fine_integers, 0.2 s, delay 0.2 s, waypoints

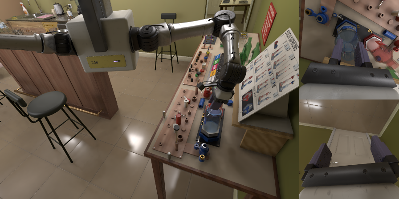R 567 -254 485, 0 0 -100, 0 100 0, 94. L 292 532 223, -3 -25 -97, -100 8 1, 30. Base. Camera 863 328 751, -75 -12 -65, -7 99 -10
56705,-25354,48514,-15,-31416,-6,9400,29212,53205,22326,19903,-21599,2519,3026,0,0,0

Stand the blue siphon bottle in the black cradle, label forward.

56689,-25328,48522,-14,-31417,-9,9400,29197,53404,22326,19896,-21623,2517,2627,4,1,-1
